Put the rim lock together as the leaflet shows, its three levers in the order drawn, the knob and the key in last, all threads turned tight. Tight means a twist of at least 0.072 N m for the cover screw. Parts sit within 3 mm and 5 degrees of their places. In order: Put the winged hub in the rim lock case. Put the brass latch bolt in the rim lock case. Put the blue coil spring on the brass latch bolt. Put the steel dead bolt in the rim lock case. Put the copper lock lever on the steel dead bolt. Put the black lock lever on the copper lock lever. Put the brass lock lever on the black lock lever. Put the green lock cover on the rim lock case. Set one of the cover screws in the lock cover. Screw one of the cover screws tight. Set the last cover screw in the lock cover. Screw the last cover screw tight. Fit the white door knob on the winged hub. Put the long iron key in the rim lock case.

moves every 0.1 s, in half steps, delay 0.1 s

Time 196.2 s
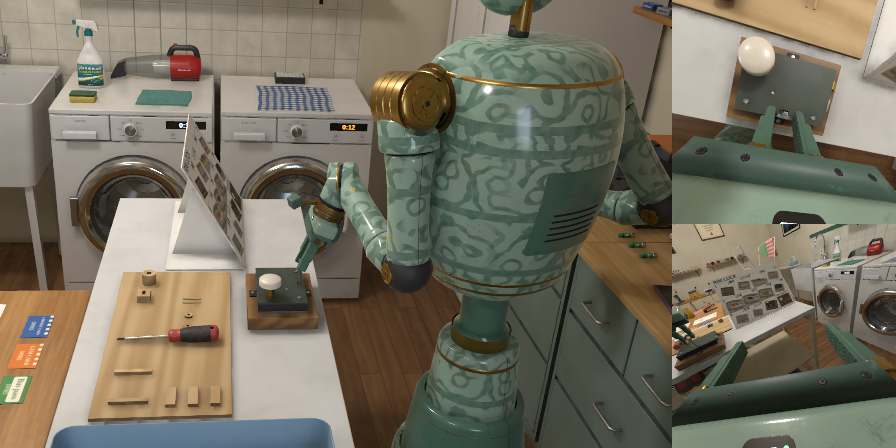C524 R588676710407515534535502594110e679649633 L489698634461592496485498599025e541665573

hold
L500504500
L500508500
L502510499
L502510499
hold
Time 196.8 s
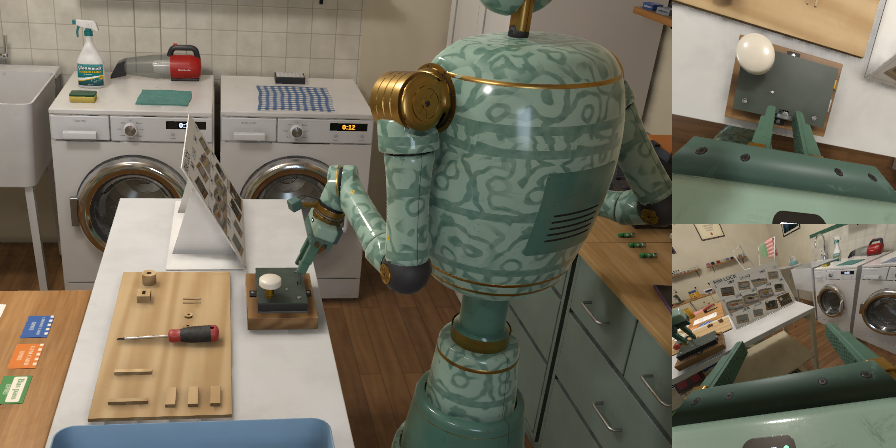C524 R588676710407515534535502594110e679649633 L489699634461592496485498599025e541665572

L500502500
hold
hold
L500500500502500499510
L500500500502500499504
hold
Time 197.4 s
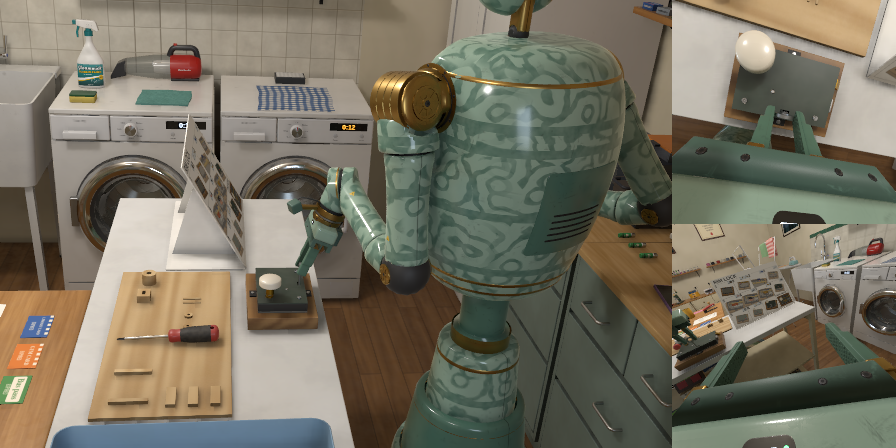C524 R588676709407515534535502594110e679649633 L489700634462592496485498599035e540665572

hold
hold
hold
L499500498500500500511
hold
